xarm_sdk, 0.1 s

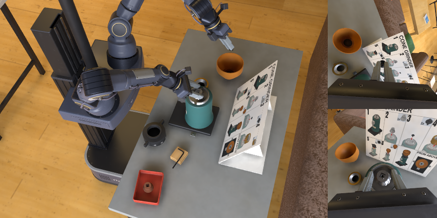R 492 -40 229, 63 31 -71, 44 -90 0, 48. L 585 142 335, 57 -6 -82, 68 -53 51, 9. Base. Camera 714 -918 1503, -22 50 -84, 96 28 -9
right.set_servo_cartesian([491.5, -40.4, 229.1, 179.9, -44.7, 26.3])
right.set_gripper_position(369)
left.set_servo_cartesian([585.4, 141.6, 335.2, 148.2, -14.7, 61.2])
left.set_gripper_position(66)
base.move(0.0, 0.0, 0.0)

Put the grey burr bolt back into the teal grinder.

right.set_servo_cartesian([484.2, -44.6, 243.6, 179.9, -44.7, 26.4])
left.set_servo_cartesian([583.4, 138.6, 338.8, 148.6, -14.3, 61.6])
left.set_gripper_position(0)
base.move(0.1, 0.0, 0.0)
